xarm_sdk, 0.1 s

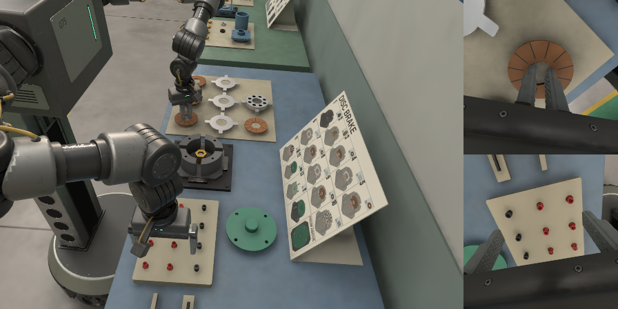R 446 -435 116, 0 0 -100, -100 -5 0, 110. L 375 152 24, 0 0 -100, -88 -47 0, 13. Base. Camera 583 -790 769, -2 72 -70, 99 9 6
right.set_servo_cartesian([445.7, -435.0, 115.6, -179.8, -0.1, -87.2])
right.set_gripper_position(850)
left.set_servo_cartesian([375.5, 151.8, 24.5, -179.9, -0.1, -61.7])
left.set_gripper_position(102)
base.move(0.0, 0.0, 0.0)

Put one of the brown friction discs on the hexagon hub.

right.set_servo_cartesian([445.8, -435.2, 115.5, -179.8, -0.1, -87.2])
left.set_servo_cartesian([375.7, 151.7, 51.4, -179.9, -0.2, -61.7])
left.set_gripper_position(124)
